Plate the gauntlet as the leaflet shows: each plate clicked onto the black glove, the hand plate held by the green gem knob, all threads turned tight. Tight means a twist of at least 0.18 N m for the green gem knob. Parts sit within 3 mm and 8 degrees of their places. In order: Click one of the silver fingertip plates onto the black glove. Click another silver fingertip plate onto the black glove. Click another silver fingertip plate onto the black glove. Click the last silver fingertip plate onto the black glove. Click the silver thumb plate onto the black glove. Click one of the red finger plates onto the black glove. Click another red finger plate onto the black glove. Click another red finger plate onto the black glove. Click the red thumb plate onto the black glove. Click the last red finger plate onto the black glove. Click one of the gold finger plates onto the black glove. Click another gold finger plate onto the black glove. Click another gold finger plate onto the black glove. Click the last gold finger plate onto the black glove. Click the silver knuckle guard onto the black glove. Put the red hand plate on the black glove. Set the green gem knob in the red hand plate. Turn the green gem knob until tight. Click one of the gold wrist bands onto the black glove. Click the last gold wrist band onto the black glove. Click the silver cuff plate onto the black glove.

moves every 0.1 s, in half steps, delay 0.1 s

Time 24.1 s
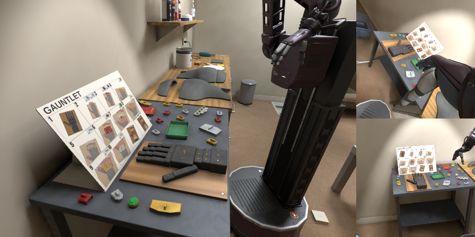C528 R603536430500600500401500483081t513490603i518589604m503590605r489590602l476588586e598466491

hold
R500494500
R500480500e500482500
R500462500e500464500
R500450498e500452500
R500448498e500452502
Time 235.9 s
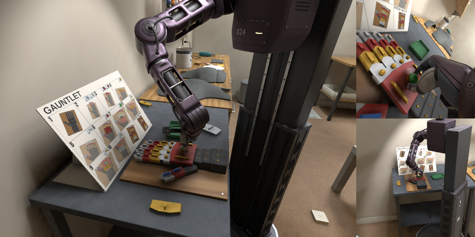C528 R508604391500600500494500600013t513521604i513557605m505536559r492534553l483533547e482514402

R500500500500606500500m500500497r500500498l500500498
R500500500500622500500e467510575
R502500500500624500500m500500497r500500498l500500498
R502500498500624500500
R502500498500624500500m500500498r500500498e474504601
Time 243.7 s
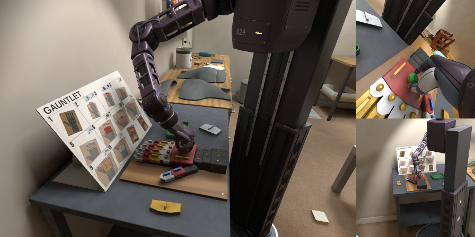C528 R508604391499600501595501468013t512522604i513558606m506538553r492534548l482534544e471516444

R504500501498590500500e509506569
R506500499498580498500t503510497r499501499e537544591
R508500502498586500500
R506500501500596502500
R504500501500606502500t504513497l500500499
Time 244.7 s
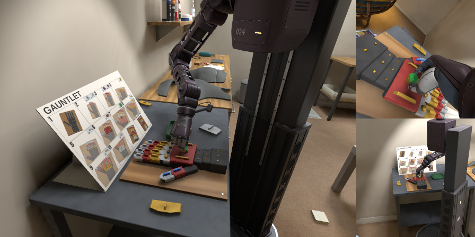C528 R508604391501600501458501409013t513522604i513557606m506538553r491536547l481535542e507544477

R503498494499630504500e689574429
R503498494500624502500e726558398
R504500499502612502500e725528373
R504500499504572503500e644504402
R504500499504532501500
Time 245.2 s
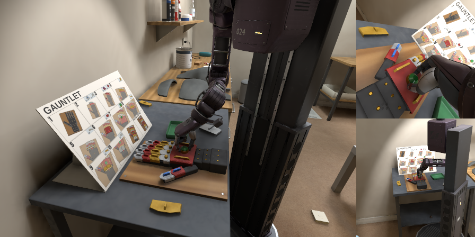C528 R508604391500600499400500498013t513522604i513557606m506538553r491536547l481535542e558559454

R502500500502508500500
hold
hold
R501500494t501505499i500493499
R499500494500492502500t499500500i500499500e502500502
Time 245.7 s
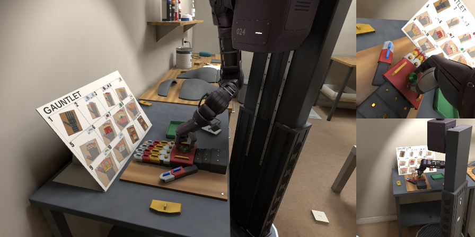C528 R508604391500600500400500505013t515523604i513558606m506538553r491536547l481535542e560559452

R499500494500454502500t499498500i500502500e488496538
R499500496500410500500t500496500i501504500
R500498498500382500500t500494500i500505500m500499502r500500501l500500501
R498498500500374500500i500504499m500499506r501497503l501499504
R498500498500374500500i500501499m500498506r500499505l500499503
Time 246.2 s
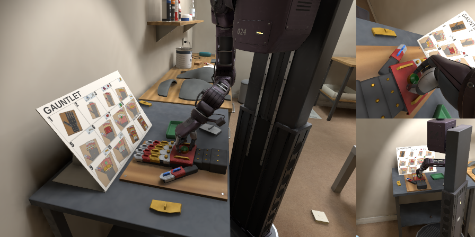C528 R508604390499600501410500457019t513518604i513562606m506538553r491536547l481535543e551557465

R499500496500374498500m500500506r500499503l501498503
R500500498500376498500i500499500m500500504r500500502l500499504
R500500500501374496500t499500500r500500502
R500500502501376496500
R496498501500378498500r500500502l501500501
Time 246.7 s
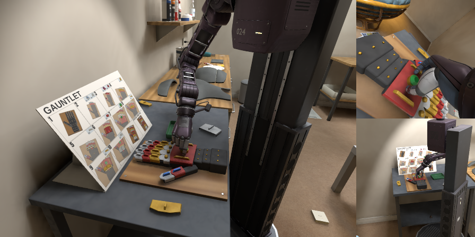C528 R509604390499600501503501400022t513515604i513563605m506536562r492534553l482533549e501541476

R496498501500376498500m500500501r500500502l501500501
R496498499500374498500
R500498498502374498500r500500502
R503496496502374498500r500500501
R503496496503374496500
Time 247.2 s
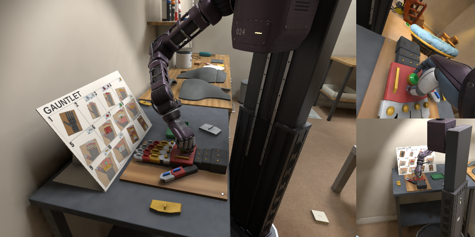C528 R508604391498600500582501443022t512515604i513563605m506536563r492534555l482533550e483531461

R503498496503372496500e474484381
R502498498502374498500e469460366
R500498498502374500500e474440354
R500498498502376500500e487432349
R498498500502374500500e507444361
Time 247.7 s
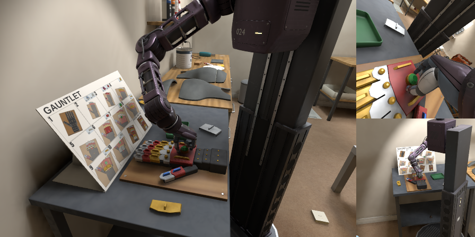C528 R509604390500600499590500543022t512515604i513563605m506536563r492534555l482533550e476525432

R498498502502374502500
R500496500502380502500
R502498500502420502500e523492445
hold
R498498500502492500500
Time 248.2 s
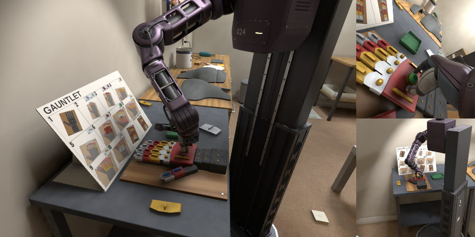C528 R508604391500600500518500598022t512515604i513563605m506536563r492534555l482533550e480517408

hold
hold
R502500498
Rt500505500i500496500
hold
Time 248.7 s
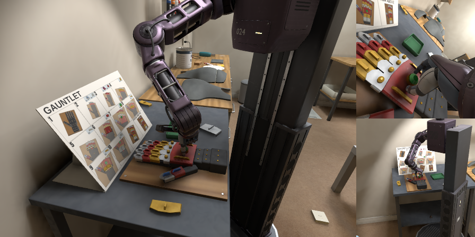C528 R508604391500600500514500599020t512516604i513562605m506536563r492534555l482533550e480517407

Rt500505500i500496500
Rt500504500i500496500
Rt500504500i500496500
Rt500501500i500499500
Rt501505499i501495499m500500499r500500499l500500499
Rt501510497i501490497m500500497r500500497l500500498
R502500500500526502500t501512497i501489497
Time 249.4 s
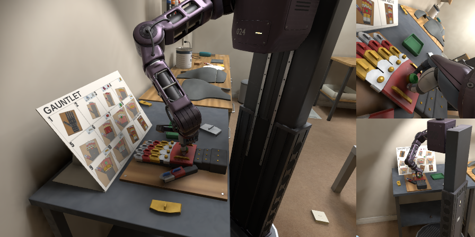C528 R508604391500600500514500599013t513522604i513558605m506537561r492534554l482533549e480517407

R502500500500570502500t501512497i501488497m500500497r500500498l501500498
R502500500500606500500m500500497r500500498l501500498e472508568
R502500500498622500500r500500498
R504500501498624500500m500500497r500500498l500500498
R504500501498624500500e476504603
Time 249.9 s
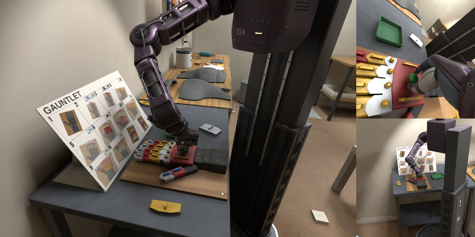C528 R508604391499600500582501558013t512522604i513557605m506537557r492534551l483533546e475519423

R504500501498622500500m500500497r500500498l500500498
R504500501498622500500
R504500501498622500500e494496603
R502500500498618500500m500501498r500501499l500501499
R504500501498612500500
